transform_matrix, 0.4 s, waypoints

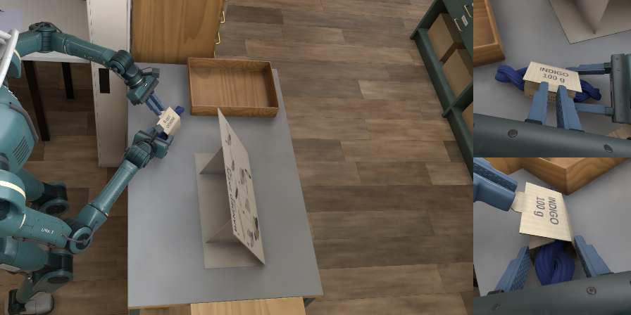R 543 137 29, 51 70 -50, 81 -58 1, 61. L 539 193 98, 55 -42 -72, -61 -79 0, 13. Base. Camera 291 -816 1448, 29 48 -83, 95 -24 19
right matrix: 0.285 0.812 0.509 0.543 0.413 -0.583 0.699 0.137 0.865 0.011 -0.502 0.029; gripper: 0.061
left matrix: 0.571 -0.608 0.551 0.539 -0.441 -0.794 -0.419 0.193 0.693 -0.004 -0.721 0.098; gripper: 0.013
base: 0.000 0.000 0.000

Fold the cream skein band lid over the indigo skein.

right matrix: 0.284 0.814 0.506 0.542 0.413 -0.580 0.702 0.138 0.865 0.010 -0.501 0.029; gripper: 0.059
left matrix: 0.443 -0.608 0.659 0.544 -0.344 -0.794 -0.501 0.191 0.828 -0.005 -0.561 0.092
